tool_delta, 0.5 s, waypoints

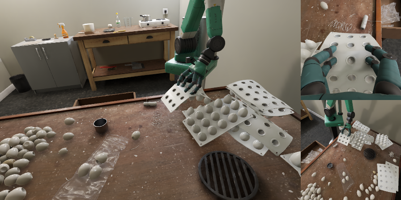R 152 411 747, -58 79 -21, -28 6 96, 70, tips 18 -43 147, 18 43 147, -18 47 147, -18 -47 147. Camera 520, -4 53 84, 100 7 0

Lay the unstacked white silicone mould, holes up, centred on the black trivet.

R554495429500500500501t500500501i500500500m500486499r500513499
